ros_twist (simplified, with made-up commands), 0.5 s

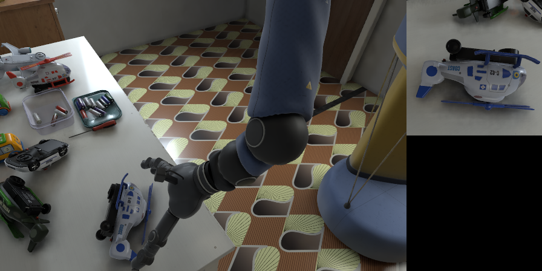R 692 -917 820, 12 -72 -68, -97 -23 7, 152, tips 0 -111 163, 15 111 164, -15 110 164. Camera 981 -728 1378, -69 -14 -71, -22 98 2

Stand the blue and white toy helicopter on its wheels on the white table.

twist: {linear: {x: 0.012, y: -0.071, z: -0.063}, angular: {x: 0.00, y: 0.00, z: 0.00}}
gripper: {position: 0.152}
thumb: {thumb_x: 0.000, thumb_y: -0.004, thumb_z: -0.001}
index: {index_x: 0.000, index_y: 0.000, index_z: 0.002}
middle: {middle_x: 0.000, middle_y: 0.001, middle_z: 0.002}
